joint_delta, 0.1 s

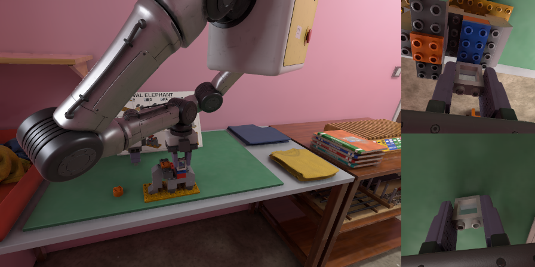R joints 33 -11 -58 52 23 -80 -5, 457 100 43, 0 0 -100, 83 -56 0, 31. L joints 27 41 -91 134 26 -93 55, 179 127 140, 0 0 -100, -60 -80 0, 31. Torso joints 519. Base. Camera -194 586 486, 51 -77 -38, -83 -56 4

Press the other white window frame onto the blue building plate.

R500499500496500502499469 L498500499495497504499470 B500500500
